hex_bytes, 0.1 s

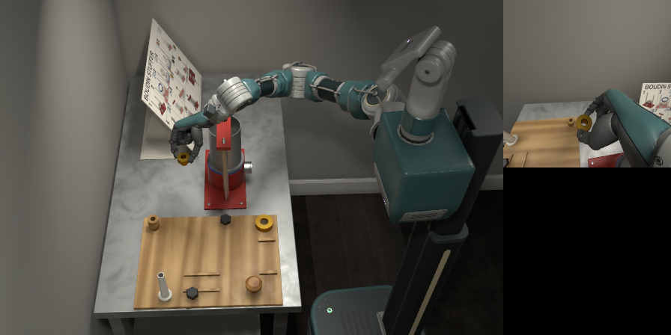R -182 1144 1062, -19 88 -44, -92 0 40, 16, tips 15 25 124, 15 67 125, 6 45 63, -10 42 56, -22 42 51. Base. Camera 1428, 0 75 67, 100 0 0

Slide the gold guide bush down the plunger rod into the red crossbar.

8147CF71E8757FE738FCE800800800800800800800800800800800800800800800800800800
